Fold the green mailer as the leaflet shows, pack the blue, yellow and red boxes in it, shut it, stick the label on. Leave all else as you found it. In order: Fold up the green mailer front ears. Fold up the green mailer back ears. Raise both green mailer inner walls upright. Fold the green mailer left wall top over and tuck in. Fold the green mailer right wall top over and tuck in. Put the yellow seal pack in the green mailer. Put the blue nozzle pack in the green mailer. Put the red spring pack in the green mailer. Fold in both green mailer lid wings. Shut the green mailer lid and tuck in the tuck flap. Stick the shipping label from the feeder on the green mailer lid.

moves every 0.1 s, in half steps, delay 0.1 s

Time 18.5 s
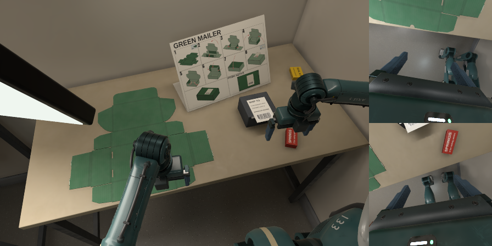C555 R572669356500600500599500512110e646623347 L478664316500600500599500511110e462623244

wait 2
L500506504501498497500
L502514511503496491500e493520504
L503522519505494485500e487538506
L504530528506494480500e485548517
L511538538508494476500e484558523
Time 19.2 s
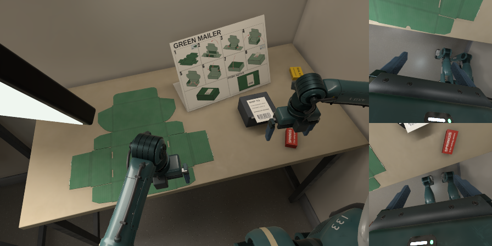C555 R572669356500600500599500512110e646624347 L479667318508600502599492515110e460627245

L519544547508494471500e484566530
L531550559506494470500e484570546
L543552570505496471500e489574560
Re500500500 L557552580503498472500e496572574
L572550585501502473500e502564587
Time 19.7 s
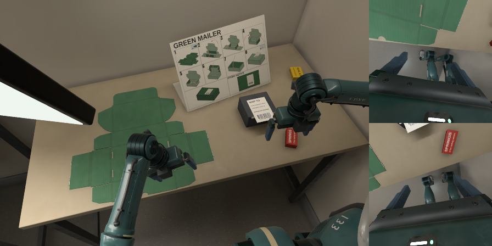C555 R572669356500600500599500512110e646623347 L487680333534594508592465518110e456645255

L585542590501506476500e510552596
L597536590498508482500e518538605
L604528587498510489500e527522611
L606522579498512494500e534510607
L606516572500514500500e540492605
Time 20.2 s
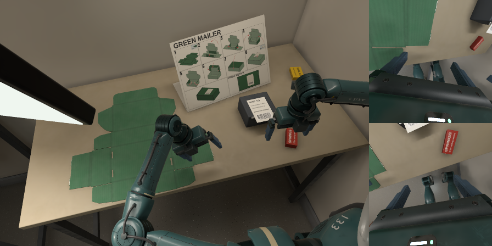C555 R572669356500600500599500512110e646623347 L511689356549587504586451512110e460657281

L599512564500514507500e544480598
L591508555500512512500e547474587
L577506545501510513500e546466575
L563502538503508512500e541464559
L550500532503506512500e539470549
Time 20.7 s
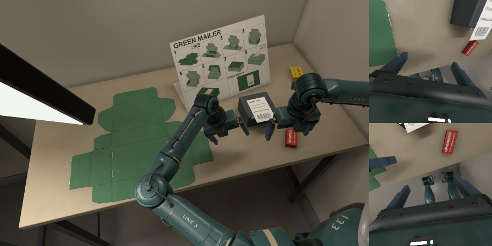C555 R572669356500600500599500512110e646623347 L535692371542591498591458502110e472652306

L537500524503504512500e530474535
L527500516504504509500e522480524
L515500509503502505500e512490511
Le506492506
hold
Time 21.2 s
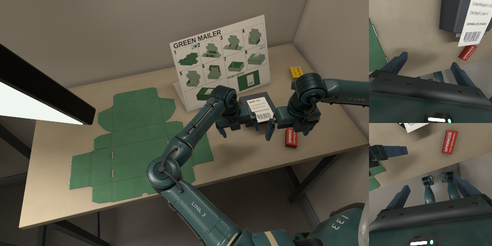C555 R572669356500600500599500512110e646623347 L543692376534594499594466498110e480646315

hold
hold
hold
L500500500 B503503506
B508508517
B515515530
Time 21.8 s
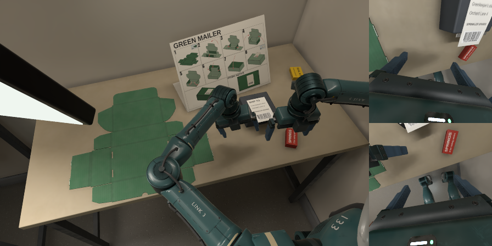C555 R571669357500600500599501512110e645624348 L542692376534594500594466499110e479645315

B522522543
B527528554
B530532562
B533535568
B535537573
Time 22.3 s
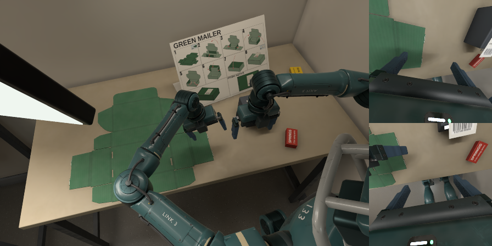C555 R541669361500600499596500528110e616624365 L509692376534594505593466514110e457645305

B535538574
B535538574
B533536569
B530532563
B526528555
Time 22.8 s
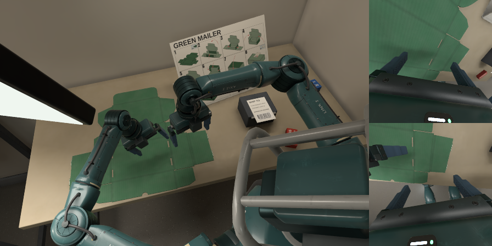C555 R491669358500600499585500553110e563624381 L457692364532594514586465538110e425645282

B521522544
B516517533
B510510520
hold
hold
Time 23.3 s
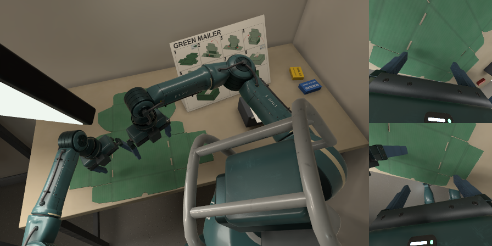C555 R464669351500600500576500565110e532624384 L429692351529594519579465550110e411645265

hold
hold
hold
hold
R501516502496502505487
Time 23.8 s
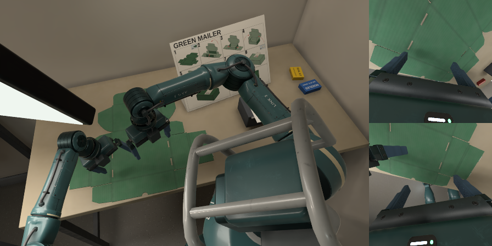C555 R465669351500600499576500565110e532624384 L430692351529594519579466550110e411645265

R502530503492506510473
R503538505490506514500
R503536505492506513472
R505538504492506513500
R503536505492506513476
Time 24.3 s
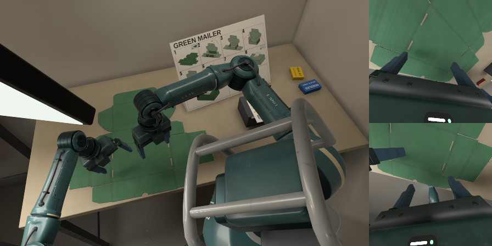C555 R465676352492599494578510561080e537629389 L430692351529594519579466550110e411645265

R503536505490506514500
R503536505490506514481
R503538505490506511500
R503538505490506511483
R503536505492506513500
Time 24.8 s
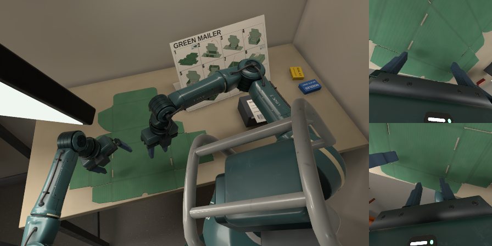C555 R466685353480597486579525555043e544638395 L430692351529594519579466550110e411645265

R503532505492506513500
R501520502494504509500
R500508500
hold
hold
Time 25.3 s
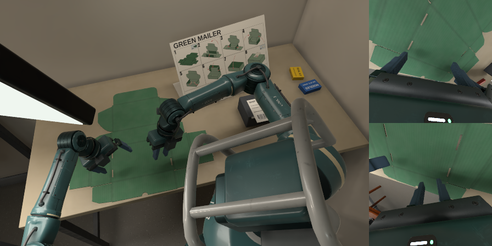C555 R467692354471594482579534551031e550644397 L430692351529594519579466550110e411645265

R498516501 L500508500500500500486
R498530504 L499518503500500500472
R498538504 L499522503
R498538504 L499522503500500500467
R497538502 L498520501
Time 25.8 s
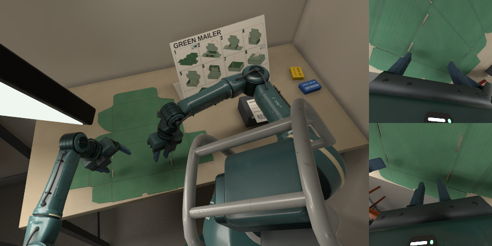C555 R466698354471594482579534551031e550646397 L430695351529594519579466550087e411647266

R495536503 L497520502500500500470
R498530504 L498520504
R499524503 L499522503500500500474
R500516500 L498520501
R500514500 L498520501500500500483
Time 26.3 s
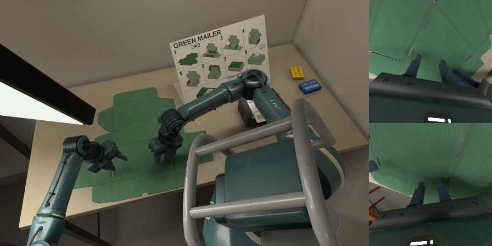C555 R466706355471594482579534551031e550651397 L429701352529594518579466550042e411649266

R500512500 L499522503
R500512500 L499526503
R500512500e500498500 L498530501
R496512500 L498532497
R482510509 L494520483
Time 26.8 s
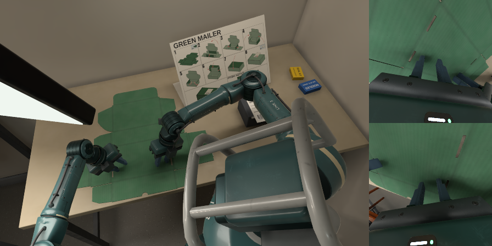C555 R466709355471594482579534551031e550652397 L429708352529594518579466550030e411652267

R466510517 L485508467
R453510523500500500500 L482510454
R450510523 L483510452
R451510520 L485510450
R453508519 L487508454
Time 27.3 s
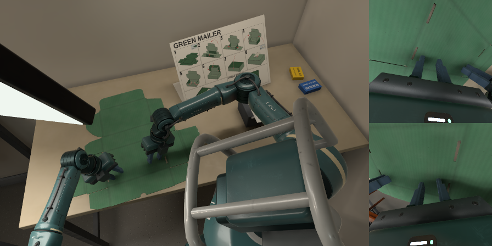C555 R457709359472594481579534551030e544652395 L426708344529594520579465550029e410653259

R468498513 L494498468497500499500
R487484506 L497484485497500499503e498484489
R508456497 L497456495
R522438490502500499515 L497436495498500501513
R530452490504500495500 L496450486496500505500
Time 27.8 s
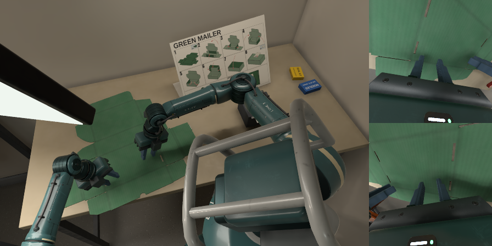C555 R454703360471594482579534551031e541651393 L424702338529594519579466551037e409650253

R530478490505500492526 L495478477495500508517
R532492491505498492500 L495492470494500509500
R535496492506498491521 L493494464494500509517
R538496492506500491500 L495496463494500509500
R538496492506500491517 L494498461494500509517
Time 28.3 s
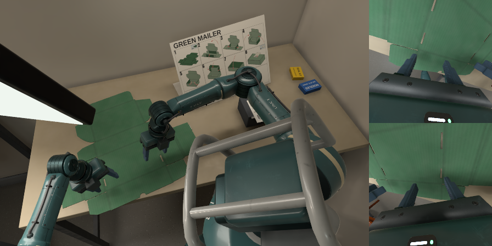C555 R462698358478597486581526553071e544645395 L422697331522597514581474552071e409647249

R538498492505500490500 L492498462494500509500
R538498492505500490517 L492498462494500509517
R537496490506500491500 L493496464494500509500
R537496490506500491517e508480502 L495496463494500509517
R537498490506498491500 L495496463494500509500
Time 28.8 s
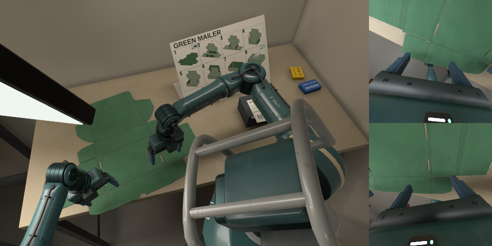C555 R472697355486599491583517554102e546642396 L420696321514599509583484553102e410645242

R533498493506498491500 L494498466494500509500
R521498496503500493500 L495498477
R509498499
hold
hold
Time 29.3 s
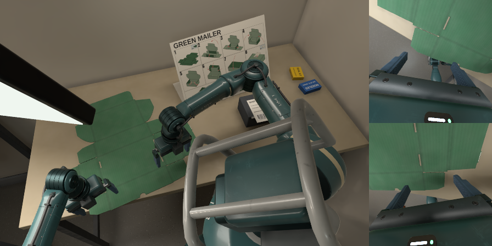C555 R478696354491599494583511555110e548639396 L419696315509599506584489554110e410645237

R500524488500508500500 L490524511500510500500
R499548477500518500500 L481548519500518500500
R498560475500522500500 L476560522500522500500e496512527
R499556477500520500500 L480556520500520500500
R499542484500512500500 L489542512500514500500
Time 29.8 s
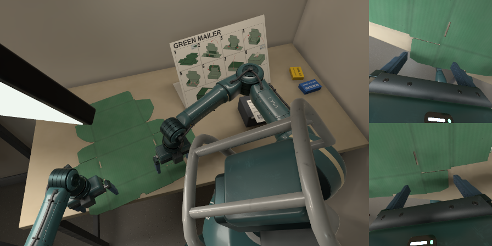C555 R478706350491599496589510544110e545642395 L416705319510599505590489543110e410647240

R498528494 L496530505
R499512498 L501514502501500502500
R500506500
hold
hold
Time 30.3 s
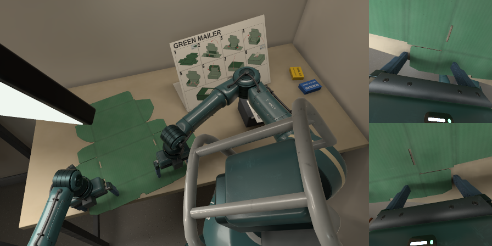C555 R478710348491600496591509541110e543645395 L415710320509600504592491539110e409649243

R490506495 L512506504
R481506489 L520506509
R480498487 L520498509
R486486493 L513486506
R487474494 L516476506
